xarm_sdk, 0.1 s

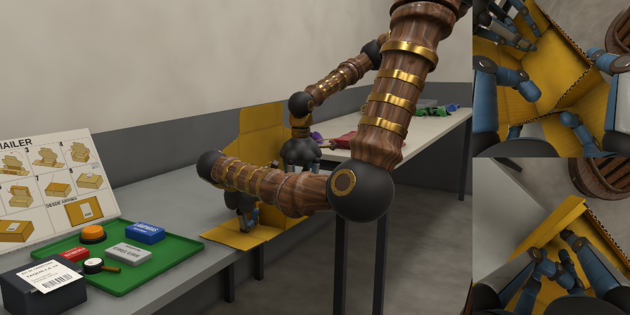R 523 -86 826, 1 -2 -100, 3 100 -2, 0, tips 0 34 123, 32 5 189, -1 36 190, -30 4 190. L 528 114 833, -1 -81 -59, -100 2 -1, 171, tips 0 92 180, 34 0 132, -3 -99 178, -35 0 132. Base. Camera -123 1105 1255, 59 -77 -23, -80 -60 -2
right.set_servo_cartesian([523.1, -85.8, 825.7, -178.7, 0.6, 178.1])
right.set_gripper_position(0)
right.move_thumb(0.0, 33.6, 122.9)
right.move_index(31.7, 5.1, 189.2)
right.move_middle(-0.7, 36.0, 190.2)
right.move_ring(-29.6, 3.6, 189.7)
left.set_servo_cartesian([527.7, 113.5, 832.6, -178.9, -53.8, -91.8])
left.set_gripper_position(745)
left.move_thumb(0.0, 91.5, 179.6)
left.move_index(34.1, 0.1, 131.8)
left.move_middle(-2.9, -99.4, 178.2)
left.move_ring(-34.7, -0.3, 132.1)
base.move(0.0, 0.0, 0.0)

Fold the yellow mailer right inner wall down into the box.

right.set_servo_cartesian([524.0, -82.3, 823.2, -180.3, 0.2, 177.9])
right.move_thumb(0.0, 33.8, 123.5)
right.move_index(32.0, 4.8, 188.8)
right.move_middle(-0.7, 32.2, 189.9)
right.move_ring(-32.0, 2.0, 190.2)
left.set_servo_cartesian([524.8, 107.7, 825.6, -180.3, -58.3, -90.1])
left.set_gripper_position(680)
left.move_thumb(0.0, 86.5, 180.0)
left.move_middle(-4.1, -87.5, 180.5)
left.move_ring(-34.7, 0.0, 131.7)
base.move(0.0, -0.1, 0.0)
